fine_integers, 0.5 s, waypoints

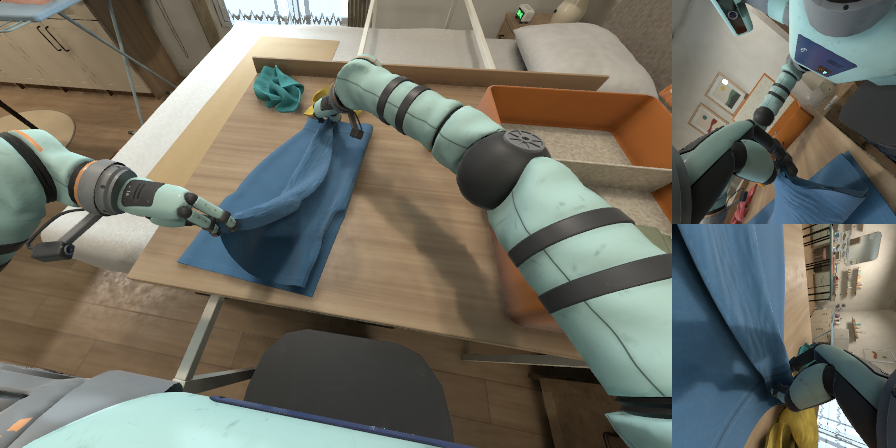R 704 114 36, 58 -13 -81, 12 99 -7, 0, tips 16 37 102, 18 50 106, 1 44 104. L 296 206 141, 10 -47 -88, -3 88 -47, 0, tips 0 -47 97, 16 -28 96, 8 -50 106. Base. Head 9 49. Camera 169 14 421, 49 10 -87, 15 -99 -3
70405,11384,3616,1208,25126,-1353,0,1585,3673,10236,1848,5014,10559,85,4442,10404,29643,20559,14060,-865,29652,-7394,0,12,-4717,9738,1625,-2806,9631,788,-5049,10608,0,0,0,1492,8497

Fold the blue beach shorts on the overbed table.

70426,11369,3596,1216,25130,-1352,0,1883,6955,8016,1568,2280,9083,402,3428,9780,29699,27051,7110,-863,29721,-6664,0,1705,-7090,8075,1609,-2393,9330,376,-3367,9753,-8,1,0,1489,8496
